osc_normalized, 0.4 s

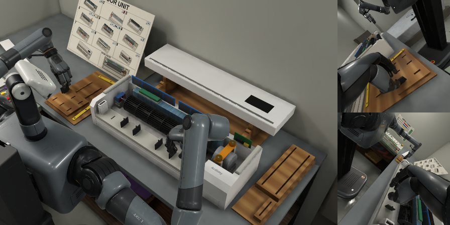R 308 -342 226, 2 7 -100, 11 99 8, 15, tips 16 31 123, 25 63 125, 6 62 124, -13 40 67. L 510 395 74, -2 -12 -99, 24 96 -12, 20, tips 17 -29 123, 25 -65 124, 6 -65 124, -13 -40 66. Base. Camera -378 -718 1165, 62 37 -69, 51 -86 0

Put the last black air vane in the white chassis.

[0.000, 0.000, 0.000, 0.000, 0.000, 0.000, 0.68, 0.000, 0.000, 0.000, 0.000, 0.000, 0.000, 0.000, 0.000, 0.000, 0.000, 0.000, 0.000, 0.001, 0.000, -0.102, 0.003, -0.004, -0.002, 0.58, 0.000, 0.000, 0.000, 0.000, 0.000, 0.000, 0.000, 0.000, 0.000, 0.000, 0.000, 0.000, 0.000, 0.000, 0.000]
